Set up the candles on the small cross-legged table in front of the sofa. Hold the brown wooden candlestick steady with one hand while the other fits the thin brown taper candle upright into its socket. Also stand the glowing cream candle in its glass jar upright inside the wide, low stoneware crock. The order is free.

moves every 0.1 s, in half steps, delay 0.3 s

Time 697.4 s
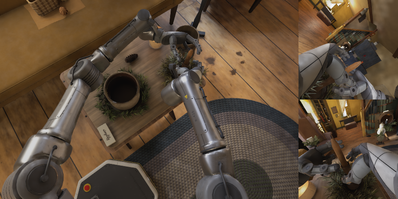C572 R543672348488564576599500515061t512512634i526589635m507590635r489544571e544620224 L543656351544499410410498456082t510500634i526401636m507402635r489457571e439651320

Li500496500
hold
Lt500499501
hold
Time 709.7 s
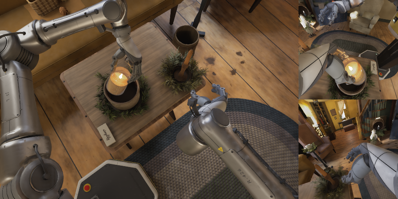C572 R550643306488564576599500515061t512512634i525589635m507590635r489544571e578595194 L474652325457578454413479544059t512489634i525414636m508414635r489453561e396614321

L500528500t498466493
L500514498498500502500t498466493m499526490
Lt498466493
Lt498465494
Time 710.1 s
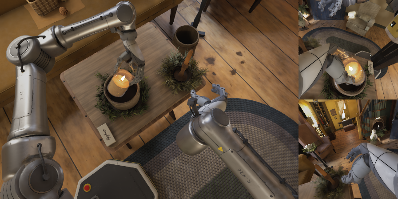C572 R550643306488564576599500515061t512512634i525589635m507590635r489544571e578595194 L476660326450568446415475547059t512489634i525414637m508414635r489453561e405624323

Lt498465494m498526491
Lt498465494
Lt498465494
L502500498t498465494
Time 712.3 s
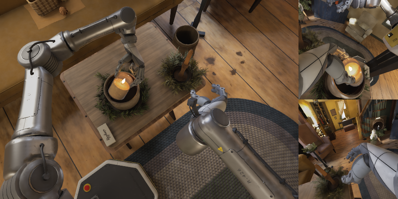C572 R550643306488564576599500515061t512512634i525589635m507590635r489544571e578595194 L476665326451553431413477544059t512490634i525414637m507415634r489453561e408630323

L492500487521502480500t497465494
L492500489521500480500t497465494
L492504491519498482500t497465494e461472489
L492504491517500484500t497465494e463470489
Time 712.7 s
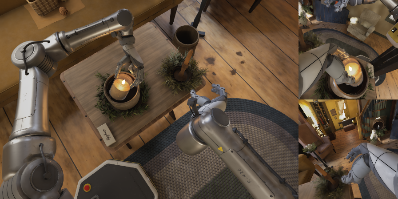C572 R550643306488564576599500515061t512512634i525589635m507590635r489544571e578595194 L475667325455564437412480543059t512490634i525414637m507415634r489453561e403628322

L492504489515500485500t496465494
L494504489514500487500t496465494
R499500496 L492506491514500487500t496465494
L493506493514498487500t496465494
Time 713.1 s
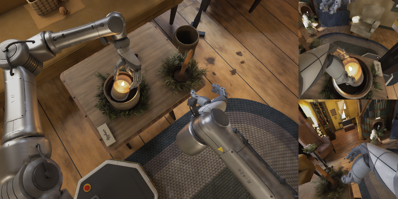C572 R550643306488564576599500515061t512512634i525589635m507590635r489544571e578595194 L473669324466579449409487540059t512490634i525414637m507415634r489453561e392621319

L492506491512498488500t496465494
L494506491512500490500t496465494
L494506491512500490500t496465494
L494506491510500490500t496465494
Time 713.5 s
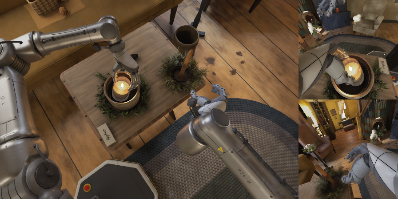C572 R550643306488564576599500515061t512512634i525589635m507590635r489544571e578595194 L472671322475587457408492539059t512490634i525414637m507415634r489453561e386616316

L492506491510500490500t496465494
L492506491510500490500t496465494
L492506491510500490500t496465494
L494506491512500490500t496465494
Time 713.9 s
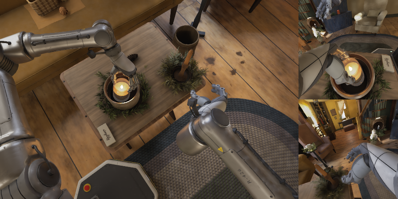C572 R550643306488564576599500515061t512512634i525589635m507590635r489544571e578595194 L472673321481591464408496538059t512490634i525414637m507415634r489453561e382613314

L494506491510500490500t496465494
L494506491509500492500t496465494
L495508493509500492500t496465494
L495508495509500492500t496465494
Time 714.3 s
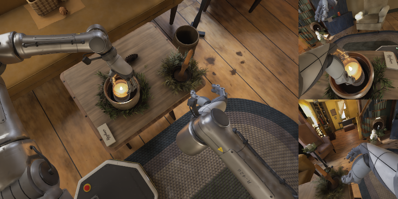C572 R550643306488564576599500515061t512512634i525589635m507590635r489544571e578595194 L470675320489596473408500538059t512490634i525414637m507415634r489453561e377605311

L495508493507500495500t496465494
L497508494t496465494
L500510498t496465494
L500510500t496465494
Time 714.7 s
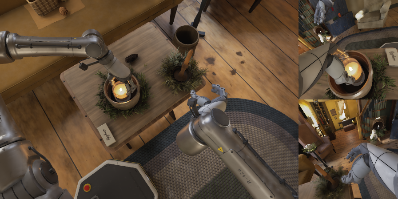C572 R550643306488564576599500515061t512512634i525589635m507590635r489544571e578595194 L470677319494597478408503538059t512490634i525414637m507415634r489453561e376600309

L500498498t496465494
Lt496465494
Lt496465494
Lt496465494
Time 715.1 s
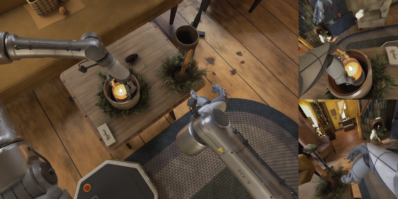C572 R550643306488564576599500515061t512512634i525589635m507590635r489544571e578595194 L469678319495598480408504538059t512490634i525414636m507415634r489453561e376600309

Lt496465494
Lt496465494
L500502498t496471496i500503500m499521494
Lt498489499i500501500m500508498
L500500498t500501500i500499500m500500501
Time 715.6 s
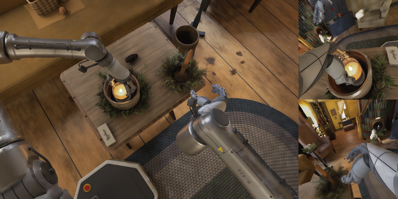C572 R550643306488564576599500515061t512512634i525589635m507590635r489544571e578595194 L469678319495598479408504538059t512490634i525414637m507415634r489453561e376599309

Lm500499500
Li500499500
Lt500499500i500499500m500499500
Lt500502500i500497500m500498500
Lt499505499i500492499m500493500r500501503
Lt499507499i500490499m500491500r500501505
Lt499504500m500493501r500501506
Lt500499500m500496501r500501506
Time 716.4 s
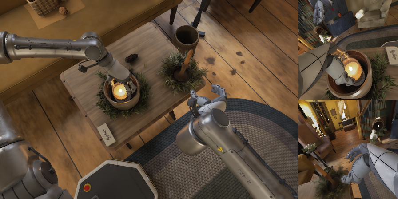C572 R550643306488564576599500515061t512512634i525589635m507590635r489544571e578595194 L469678319495598479408504538066t511493634i525411637m507412634r489453561e376600309

Li501500500r500501505
L500500498r500502504
L500498498t500499500
L500496498
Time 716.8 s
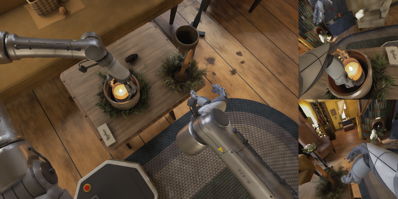C572 R550643306488564576599500515061t512512634i525589635m507590635r489544571e578595194 L469678319495598479408504538078t511497634i525402636m507403635r489455568e376600309

L500486498
L500472498
L498456498
L496442499
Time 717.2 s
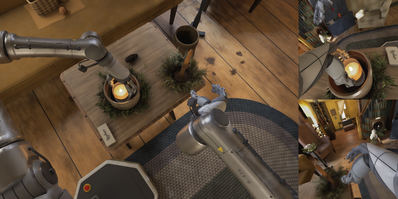C572 R550643306488564576599500515061t512512634i525589635m507590635r489544571e578595194 L469677319495598479408504538076t511496634i526403636m507403635r489457571e376599309

L489426508e534388475
L483414519e529398470
L475416531e507440472
L468432537e492478481
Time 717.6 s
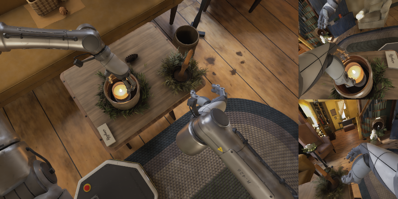C572 R550643306488564576599500515061t512512634i525589635m507590635r489544571e578595194 L469667320495598480408504538076t511495634i526403636m507403635r489457571e379587307

L471452532e488498492
L479468520e491504498
L487484508
hold
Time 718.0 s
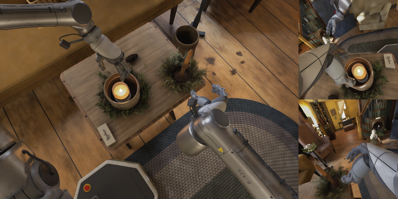C572 R550643306488564576599500515061t512512634i525589635m507590635r489544571e578595194 L464650327496598480408504538076t511495634i526403636m507403635r489457571e382571300

hold
hold
hold
hold
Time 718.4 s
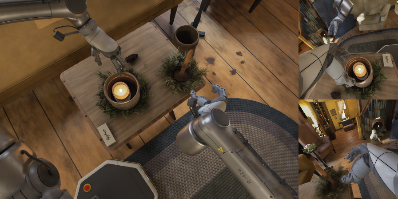C572 R550643306488564576599500515061t512512634i525589635m507590635r489544571e578595194 L462647329495598479408504538076t511495634i526403636m507403635r489457571e381570300

hold
hold
hold
hold
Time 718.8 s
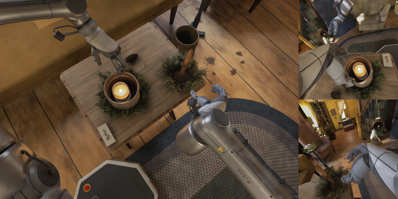C572 R550643306488564576599500515061t512512634i525589635m507590635r489544571e578595194 L462647329495598479408504538076t511495634i526403636m507403635r489457571e381571300

hold
hold
hold
hold
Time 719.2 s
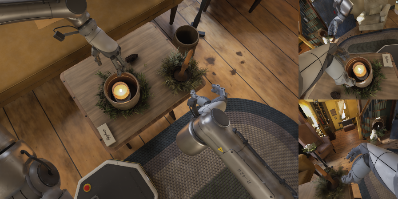C572 R550643306488564576599500515061t512512634i525589635m507590635r489544571e578595194 L462647329495598479408504538076t511495634i526403636m507403635r489457571e381571300

done
